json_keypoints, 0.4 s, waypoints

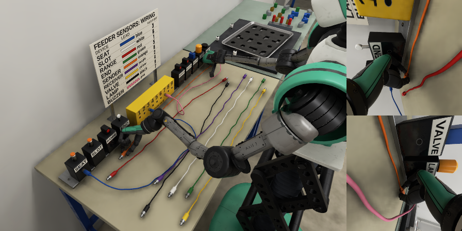R 591 -479 13, 1 -70 -71, 100 -1 2, 5, tips 15 33 124, 15 61 126, 6 44 75, -10 40 66, -21 39 60. L 588 322 13, -1 71 -71, -100 -1 -1, 4, tips 15 -34 125, 15 -61 126, 6 -43 74, -10 -40 66, -21 -39 59. Base. Camera 55 764 840, 40 -61 -69, -84 -55 -1
{"right": {"points": [590.4, -394.6, 98.2, 578.7, -479.0, 12.8, 603.5, -479.2, 13.2], "thumb": [14.5, 32.6, 124.3], "index": [15.4, 60.8, 126.1], "middle": [6.2, 43.9, 74.6], "ring": [-9.6, 39.9, 66.1], "little": [-21.4, 39.3, 59.5]}, "left": {"points": [588.6, 236.9, 98.3, 576.1, 321.3, 13.2, 599.8, 321.7, 13.4], "thumb": [14.7, -33.6, 124.9], "index": [15.4, -61.3, 126.3], "middle": [6.4, -43.5, 74.0], "ring": [-9.8, -40.1, 66.0], "little": [-20.9, -39.1, 59.3]}, "base": [0.0, 0.0, 0.000]}

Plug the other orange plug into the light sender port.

{"right": {"points": [589.8, -368.5, 101.8, 580.3, -452.7, 16.3, 600.3, -452.9, 16.5], "thumb": [15.9, 43.9, 120.8], "index": [17.7, 48.7, 122.2], "middle": [6.2, 43.9, 71.6], "ring": [-9.6, 39.9, 63.1], "little": [-21.4, 39.3, 56.5]}, "left": {"points": [589.2, 237.6, 118.6, 577.9, 321.7, 33.2, 597.9, 322.0, 33.2], "thumb": [15.8, -44.8, 121.2], "index": [17.5, -49.4, 121.8], "middle": [6.4, -43.5, 71.0], "ring": [-9.8, -40.1, 63.0], "little": [-20.9, -39.1, 56.3]}, "base": [0.0, -0.1, 0.000]}
